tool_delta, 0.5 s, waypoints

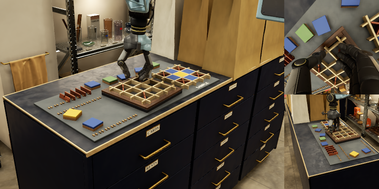R -20 503 1281, -7 100 -1, 99 7 11, 35, tips 0 -30 176, 30 28 177, 0 28 178, -30 27 178. Base. Camera 574, 1 42 91, 100 -2 0

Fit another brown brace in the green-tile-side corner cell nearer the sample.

R500501512501500500502t500500500i500502502m500501501r500501501 B500500500
